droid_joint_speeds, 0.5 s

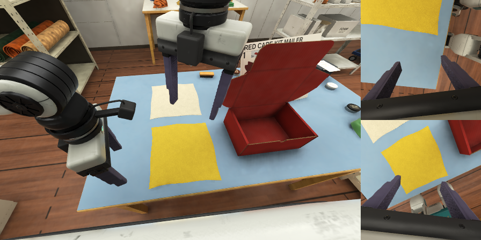R joints 131 23 -104 106 -53 85 -70, 361 -59 266, 0 0 -100, -56 -83 0, 93. L joints 91 45 -81 137 97 -96 19, 293 150 131, 0 0 -100, -96 -29 0, 93. Torso joints 325. Base. Head -6 52. Camera 145 -7 488, 62 -6 -78, -10 -100 0

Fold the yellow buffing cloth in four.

[0.02, 0.18, -0.26, 0.35, -0.13, -0.28, 0.68, 0.40, -0.09, -0.16, -0.09, -0.03, -0.16, 0.06, -0.01, 0.40, -0.001, 0.000, 0.000, 0.000, 0.00, 0.00]
